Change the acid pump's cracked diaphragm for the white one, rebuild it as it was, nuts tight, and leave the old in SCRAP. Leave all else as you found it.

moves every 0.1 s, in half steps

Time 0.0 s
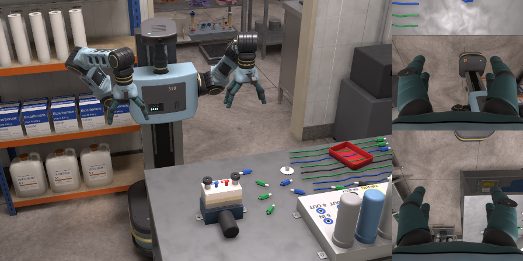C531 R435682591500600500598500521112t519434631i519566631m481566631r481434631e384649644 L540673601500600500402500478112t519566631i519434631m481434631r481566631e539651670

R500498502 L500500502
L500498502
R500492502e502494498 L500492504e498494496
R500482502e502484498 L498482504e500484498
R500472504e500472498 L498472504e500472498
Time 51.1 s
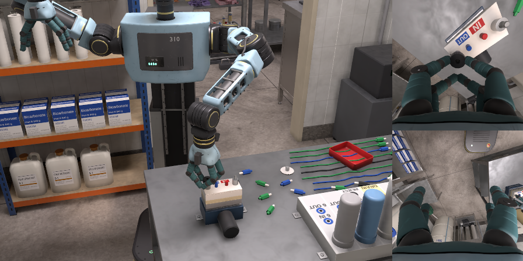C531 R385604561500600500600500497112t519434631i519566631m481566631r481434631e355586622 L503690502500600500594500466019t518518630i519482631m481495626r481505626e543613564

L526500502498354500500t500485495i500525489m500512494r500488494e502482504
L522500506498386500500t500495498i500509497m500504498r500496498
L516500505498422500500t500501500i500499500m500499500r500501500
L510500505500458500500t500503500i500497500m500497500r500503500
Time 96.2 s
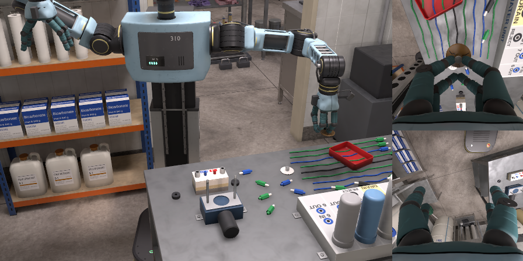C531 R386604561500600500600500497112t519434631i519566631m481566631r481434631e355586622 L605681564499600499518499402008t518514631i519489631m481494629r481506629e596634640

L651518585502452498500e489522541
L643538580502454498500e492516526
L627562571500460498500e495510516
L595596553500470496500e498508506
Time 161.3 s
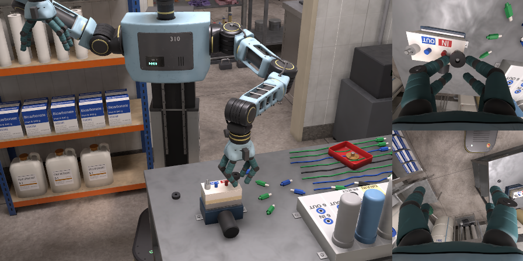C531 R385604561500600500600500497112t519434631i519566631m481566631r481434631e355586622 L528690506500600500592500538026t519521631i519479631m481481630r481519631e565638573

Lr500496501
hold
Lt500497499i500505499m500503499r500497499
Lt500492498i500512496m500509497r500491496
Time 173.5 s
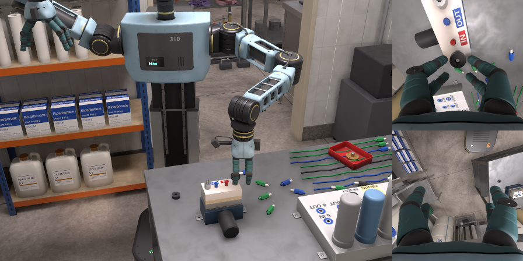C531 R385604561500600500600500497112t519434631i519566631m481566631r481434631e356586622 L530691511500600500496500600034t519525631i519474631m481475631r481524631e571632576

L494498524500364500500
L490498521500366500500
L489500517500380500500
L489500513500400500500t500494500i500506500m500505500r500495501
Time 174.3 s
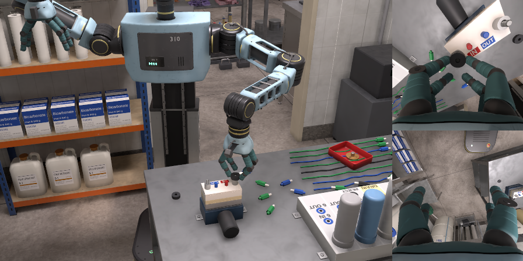C531 R385604561500600500600500497112t519434631i519566631m481566631r481434631e356586622 L528691515501600500410501543023t519520630i519481630m481485629r481514629e572634578

Lt500502501m500500503r500501503
Lr500499501
Lt500495499i500507499m500504499r500495499
Lt500484494i500522491m500519491r500481491
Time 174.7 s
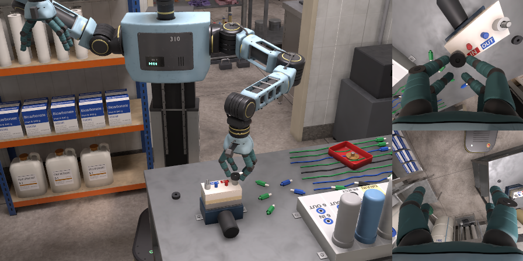C531 R385604561500600500600500497112t519434631i519566631m481566631r481434631e356586622 L528691515500600500409500542026t519521631i519479631m481485631r481515631e572634578

Lt500475489i500534482m500530481r500469481
L502498502500504500500t500474487i500537478m500530480r500470480
L504498500500526500500t500474488m500524484r500476484
L508498497500552500500
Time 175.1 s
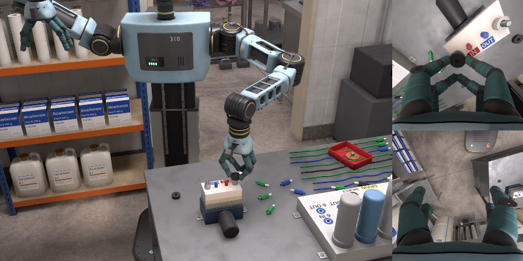C531 R385604561500600500600500497112t519434631i519566631m481566631r481434631e356586622 L528691515500600500411500546020t519518630i519482630m481495626r481505626e572634578

L510498495500564500500
L508498495500564500500
L506498494500554500500
L504498496498540500500
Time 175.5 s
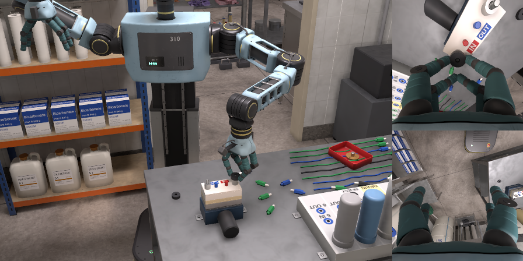C531 R385604562500600500600500497112t519434631i519566631m481566631r481434631e356586622 L530691514500600500432500574020t520518630i519482630m481495626r481505626e572633578

L502498496498524500500
hold
L496498498
hold
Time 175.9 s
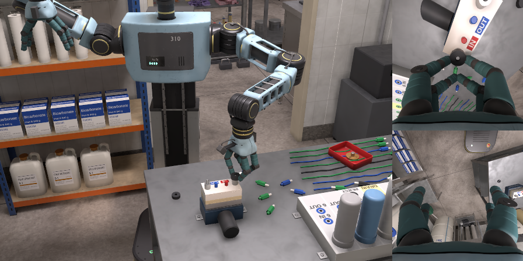C531 R386604562500600500600500497112t519434631i519566631m481566631r481434631e356585622 L530691514501600500440500580019t520518630i519483630m481495626r481505626e572633578

hold
Lt499481492i501528486m500518489r500482489
Lt500493498i500510497m500507497r500493497
Lt500501500i500499500m500499500r500501500
Lt500503500i500497500m500497500r500503500
Lt500504500i500496500m500495500r500505500
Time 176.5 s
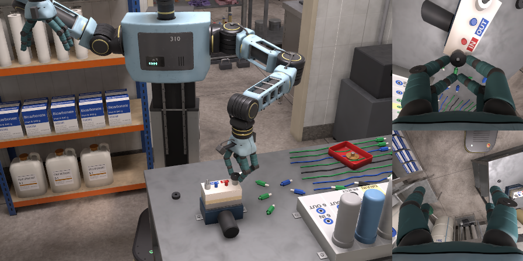C531 R385604561500600500600500497112t519434631i519566631m481566631r481434631e356585622 L530691514500600500441500581025t519521631i519479631m481492627r481507627e572633577

Lt500507500i500493500m500487502r500514502
Lt499508500m500486503r500515503
Lt499504500i500496500m500487503r500514503
Lt499500500i500499500m500491502r500509502
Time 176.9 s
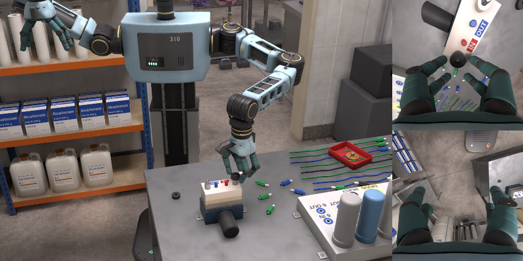C531 R385604561500600500600500497112t519434631i519566631m481566631r481434631e355586622 L530691514500600500441501580038t519528631i519474631m481478630r481522630e572633577

hold
L500496502t500501500i500498500m500495501r500505501
L498478504500490500500t500501500
L491456507500474500500
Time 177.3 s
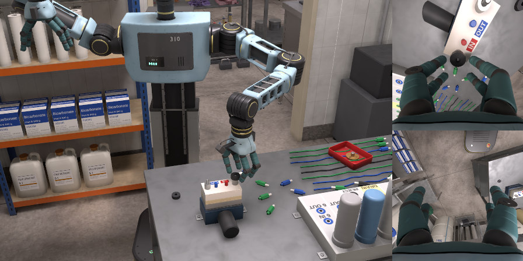C531 R385604561500600500600500497112t519434631i519566631m481566631r481434631e356586622 L529689514500600500438501579039t518528631i519472631m481473631r481527631e572633577

L467446520500442500500e494480494
L434450533500414500500e483482485
L396466549500394500500e471490478
L370484555500388500500e452500467
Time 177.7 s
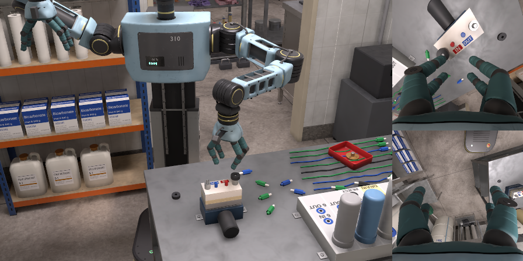C531 R386604561500600500600500497112t519434631i519566631m481566631r481434631e355585622 L517681519501600499408501540040t518528631i519472631m481473631r481527631e570630576

L354494558500386502500
L348500558500384502500
L348510556500382502500
L354526550500380502500
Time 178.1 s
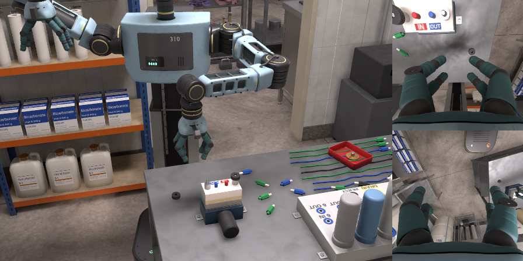C531 R385604561500600500600500497112t519434631i519566631m481566631r481434631e356586622 L491682528501600500404501473040t518528631i519472631m481473631r481527631e558631568

L377558540500386502500
L406590528500394502500
L443616514500412502500
L472626504500430502500
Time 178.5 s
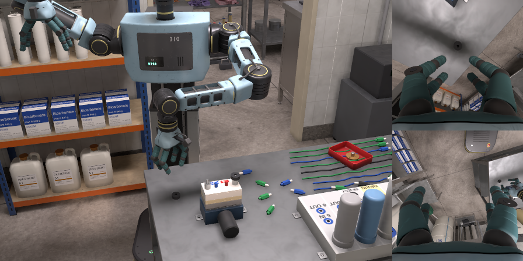C531 R385604561500600500600500497112t519434631i519566631m481566631r481434631e356586622 L475697532501600500435501424040t518528631i519472631m481473631r481527631e545638565

L492612497498448502500
L500588498498464502500
L504552498
L504524500
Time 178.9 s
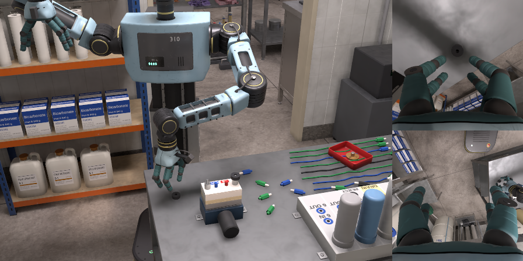C531 R385604561500600500600500497112t519434631i519566631m481566631r481434631e356586622 L474711531500600500452500412040t518528631i519472631m481473631r481527631e542646566

L504508500500496500500
L504502502500498500500
hold
hold
L502516500500492500500
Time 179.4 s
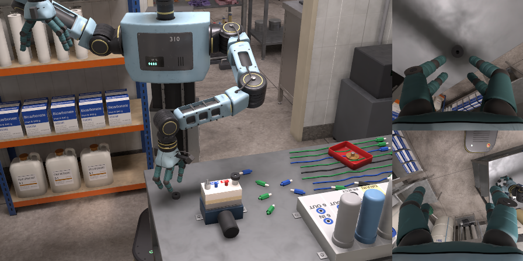C531 R385604561500600500600500497112t519434631i519566631m481566631r481434631e356586622 L475712531500600500453500412040t518528631i519472631m481473631r481527631e542646566

L502532500500486500500
L502546500500486500500
L502548502
L504542502498496500500
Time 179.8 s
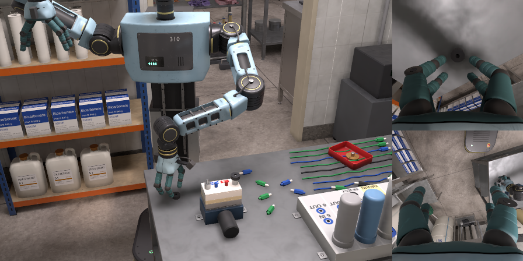C531 R385604561500600500600500497112t519434631i519566631m481566631r481434631e356586622 L475718531501600500459501409040t518528631i519472631m481473631r481527631e540649567

L504532502
L504518502
L502508502
hold
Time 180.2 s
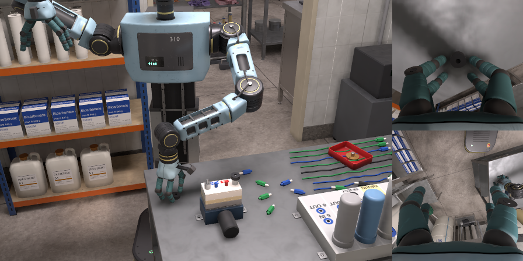C531 R385604561500600500600500497112t519434631i519566631m481566631r481434631e356586622 L475723531501600500459500409040t518528631i519472631m481473631r481527631e540651568

Lt500495500i500506500m500506500r500494500
Lt500489500i500512500m500512500r500488500
Lt500489500m500512500r500488500
Lt500499500i500502500m500502500r500498500
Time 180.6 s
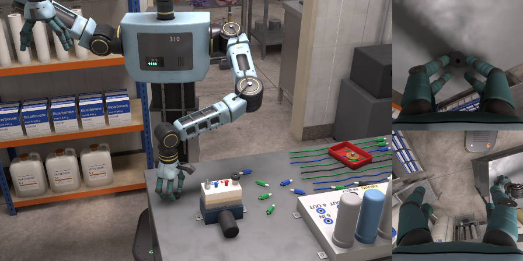C531 R385604561500600500600500497112t519434631i519566631m481566631r481434631e356586622 L475723531501600500459500409024t518520631i519480631m481481631r481519631e540651568

Lt500496498i500509497m500508497r500492497
Lt500490496i500518493m500515493r500485493
Lt500485495i500522491m500521491r500480491
Lm500515493
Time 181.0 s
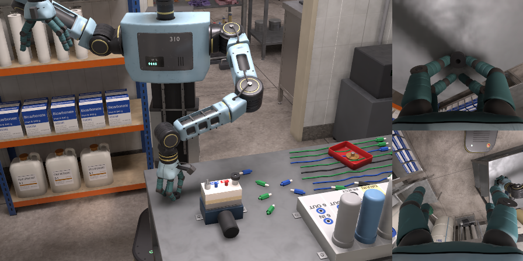C531 R385604561500600500600500497112t519434631i519566631m481566631r481434631e356586622 L475723531501600500459500409021t518519630i519482630m481494626r481507626e540651568

Lt500485495i500522491m500510496r500490496
hold
hold
L502486500500494500500
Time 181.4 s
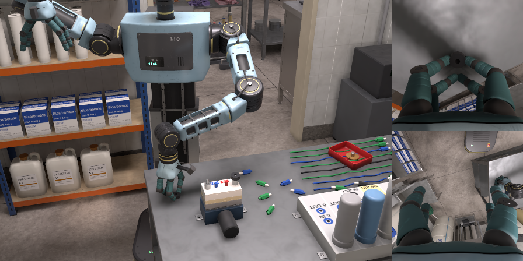C531 R385604561500600500600500497112t519434631i519566631m481566631r481434631e356586622 L475723531501600500459500409020t518518630i519482631m481494627r481506627e540651568

L500468498500482500500
L498438494500456502500
L499410492500430502500
L501384486500404500500
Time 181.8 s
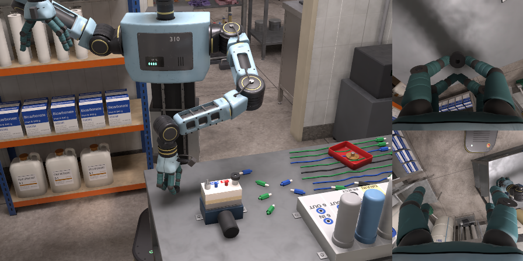C531 R385604561500600500600500497112t519434631i519566631m481566631r481434631e356586622 L474714530500600500480500402020t518518630i519482631m481494627r481506627e541648567

L505368482500386500500
L516370473500374500500
L531384464500370500500
L549410451500368500500
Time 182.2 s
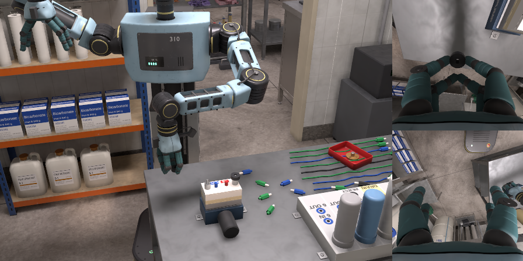C531 R385604561500600500600500497112t519434631i519566631m481566631r481434631e356586622 L476693525500600499548499412020t518518630i519482631m481494627r481506627e542641565

L568434441502366500500
L585460430500366500500
L597478425500366500500
L604490423500368500500
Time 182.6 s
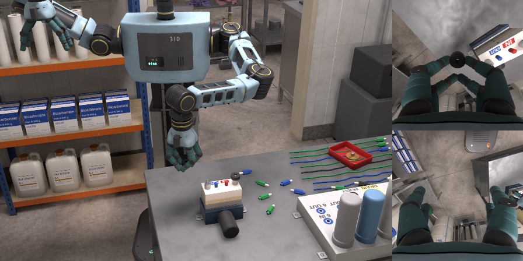C531 R385604561500600500600500497112t519434631i519566631m481566631r481434631e356586622 L489684514500600500596500473020t518518630i519482631m481494627r481506627e546638565

L603496427500372500500
L588502442498394500500
L567508459498420500500
L540506479498452498500
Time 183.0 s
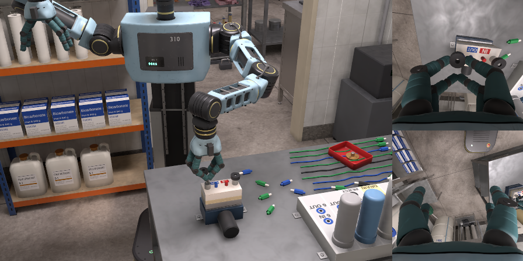C531 R385604561500600500600500497112t519434631i519566631m481566631r481434631e356586622 L505684503500600500593500537020t518518630i519482631m481494627r481506627e549637566

L519504491
hold
hold
hold
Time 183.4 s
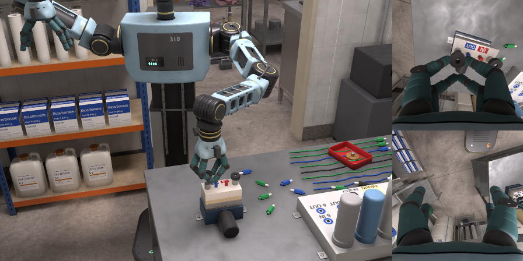C531 R385604561500600500600500497112t519434631i519566631m481566631r481434631e356586622 L507685502501600500589499546020t518518630i519482631m481494627r481506627e549637566

hold
L502506502
L502514504
L502518504
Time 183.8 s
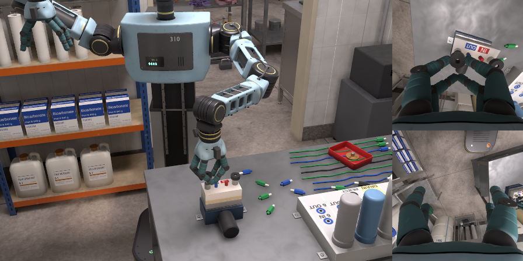C531 R385604561500600500600500497112t519434631i519566631m481566631r481434631e356586622 L507686502501600500589499546020t518518630i519482631m481494627r481506627e549638566

L502518504
L502516502
L502514502
hold
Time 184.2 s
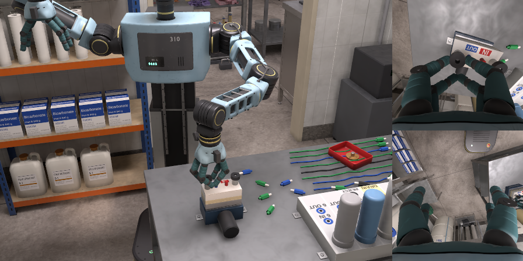C531 R385604561500600500600500497112t519434631i519566631m481566631r481434631e356586622 L507689502501600500589499546020t518518630i519482631m481494627r481506627e549639566

L502504502
hold
hold
L494500500500548500500
L486500499500596500500
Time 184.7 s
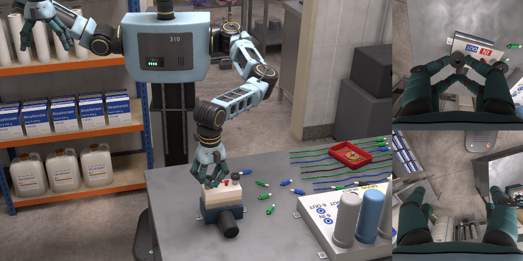C531 R385604561500600500600500497112t519434631i519566631m481566631r481434631e356586622 L507690502501600500591499541020t519518630i519482631m481494627r481506627e548639566

L480500501500630500500
L480500505500642500500
L479500509500644500500
L481500513500646500500
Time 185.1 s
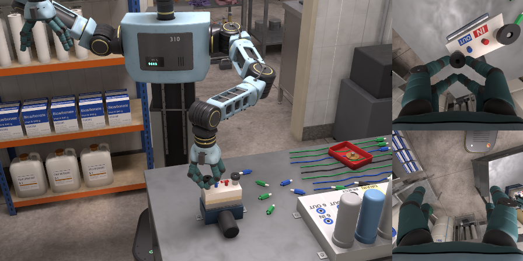C531 R385604561500600500600500497112t519434631i519566631m481566631r481434631e356586622 L503690502501600500593500463020t519518630i519482631m481494627r481506627e546637565

L483500517500646500500
L487500521500646500500
L492500524500646500500
L496500526500646500500
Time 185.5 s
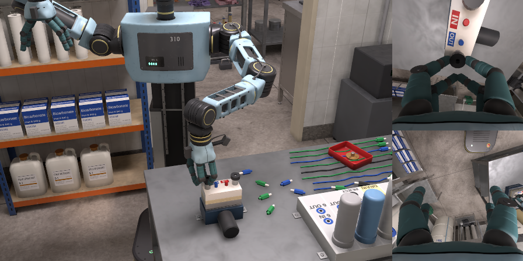C531 R385604561500600500600500497112t519434631i519566631m481566631r481434631e356586622 L500690504501600500533499406020t519518630i519482631m481494627r481506627e547637565

L502500526500646500500
L506500524500646500500
L510500523502646500500
L515500521502646500500
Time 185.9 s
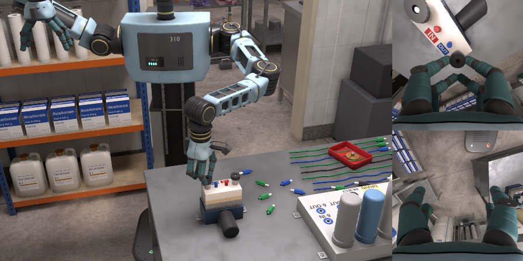C531 R385604561500600500600500497112t519434631i519566631m481566631r481434631e356586622 L501690508501600499450500414020t519518630i519482631m481494627r481506627e551636566

L519500517502646500500
L521500513500646500500
L524500508500646500500
L524500504500646500500
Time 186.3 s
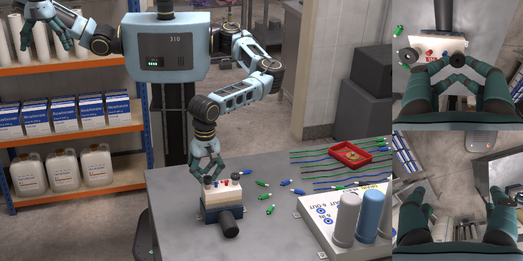C531 R385604561500600500600500497112t519434631i519566631m481566631r481434631e356586622 L504690511501600499402500482020t519518630i519482631m481494627r481506627e555635568

L524500498502646500500
L523500494502646500500
L521500489500646500500
L517500485500646500500
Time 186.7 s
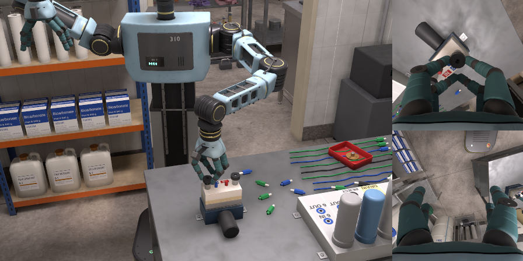C531 R385604561500600500600500497112t519434631i519566631m481566631r481434631e356586622 L508690510500600500422500563020t519518630i519482631m481494627r481506627e557634568

L513500483500646500500
L509500481500644500500
L505500482500626500500
L501500486500602500500t500490497i500518493m500507497r500493497
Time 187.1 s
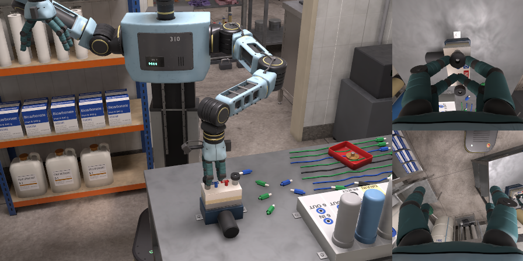C531 R385604561500600500600500497112t519434631i519566631m481566631r481434631e356586622 L509690506500600500494500600020t519518630i519482631m481494627r481506627e556633567

L499500492500568500500t500496499i500506498m500502499r500498499
L500500496500538500500t500501500i500499500m500499500r500501500
L500500500500518500500t500503500i500497500m500497500r500503500
Lt500505500i500495500m500495500r500505500
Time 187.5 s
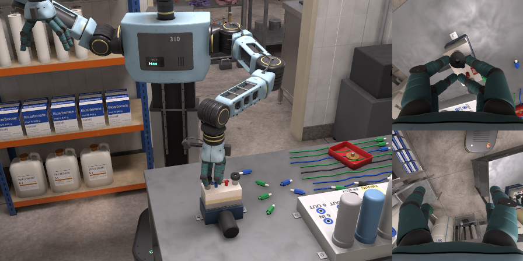C531 R385604561500600500600500497112t519434631i519566631m481566631r481434631e356586622 L509690505500600500525500597024t519520631i519480631m481493627r481508627e554632567

Lt500507500i500493500m500487502r500512502
Lt500505500i500496500m500486503r500514503
Lt500501500m500488503r500512503
Lm500492502r500508502
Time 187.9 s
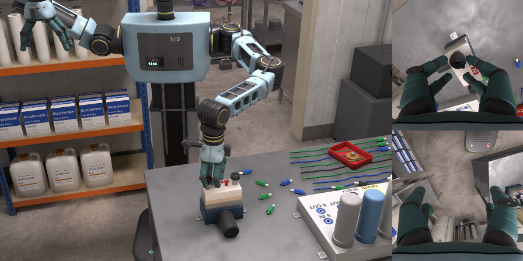C531 R385604561500600500600500497112t519434631i519566631m481566631r481434631e356586622 L509690505500600500526500597035t519526631i519475631m481480630r481520630e554632567

L504498506498472500500
L503498514498426500500r500503501
L500498522500384500500
L498498524500362500500
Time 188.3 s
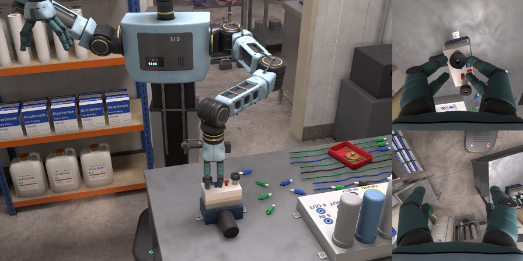C531 R385604561500600500600500497112t519434631i519566631m481566631r481434631e356586622 L509690506500600500492500600034t519525631i519475631m481476631r481524631e556633568

L492500524500354500500
L489500521500352500500
L485500519500350500500
L481498515500350500500
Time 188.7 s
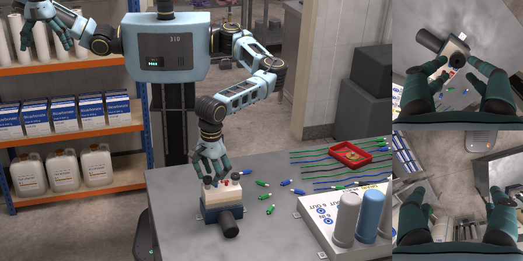C531 R385604561500600500600500497112t519434631i519566631m481566631r481434631e356586622 L507690510501600500419501558034t519525631i519475631m481476631r481525631e557634568

L479498511500350502500
L478498504498350502500
L478500500498352500500
L478500494500352500500
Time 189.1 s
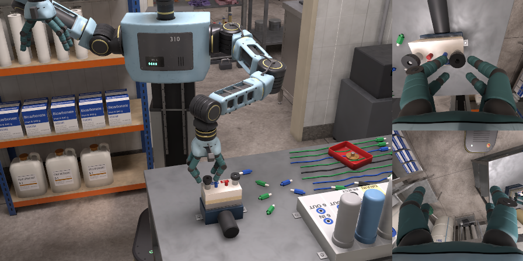C531 R385604561500600500600500497112t519434631i519566631m481566631r481434631e356586622 L503690510500600500403500474034t519525631i519475631m481476631r481525631e555635567

L483498491500352500500
L485498485500350500500
L489498481500350500500
L493498479498350500500
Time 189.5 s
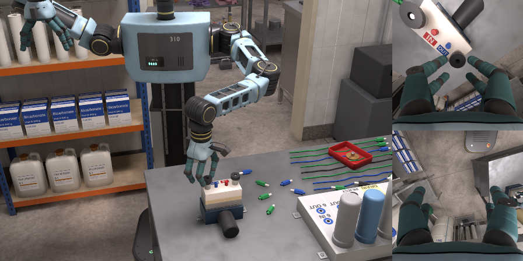C531 R385604561500600500600500497112t519434631i519566631m481566631r481434631e356586622 L500690508500600500458500409034t519525631i519475631m481476631r481525631e550636566

L497498480498352500500
L503498480498352500500
L509500481500350500500
L513500483500350500500
